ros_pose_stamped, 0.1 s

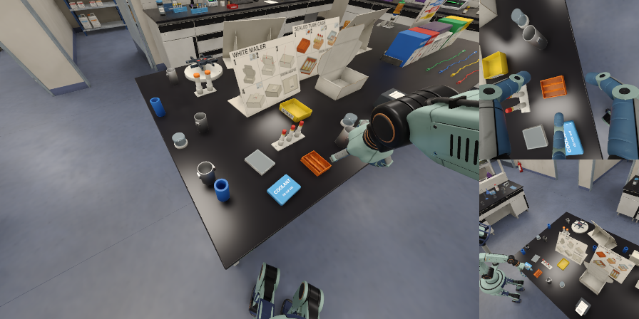R 468 40 184, 53 -14 -83, -84 -18 -51, 94, tips 0 -57 146, 47 27 147, -47 27 147. Base. Head 23 53. Camera 56 239 549, 55 23 -80, 39 -92 0
pose: {position: {x: 0.4681, y: 0.0398, z: 0.1840}, orientation: {x: -0.722, y: 0.629, z: -0.259, w: 0.128}}
gripper: {position: 0.0939}
thumb: {thumb_x: 0.0000, thumb_y: -0.0572, thumb_z: 0.1465}
index: {index_x: 0.0467, index_y: 0.0267, index_z: 0.1465}
middle: {middle_x: -0.0468, middle_y: 0.0267, middle_z: 0.1465}
base: {forward: 0.0000, left: 0.0000, turn_left: 0.000}
head: {pan: 0.397, tilt: 0.929}

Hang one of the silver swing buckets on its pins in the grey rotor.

pose: {position: {x: 0.5074, y: 0.0324, z: 0.1798}, orientation: {x: -0.641, y: 0.717, z: -0.202, w: 0.186}}
gripper: {position: 0.0775}
thumb: {thumb_x: 0.0000, thumb_y: -0.0522, thumb_z: 0.1475}
index: {index_x: 0.0327, index_y: 0.0187, index_z: 0.1455}
middle: {middle_x: -0.0328, middle_y: 0.0187, middle_z: 0.1455}
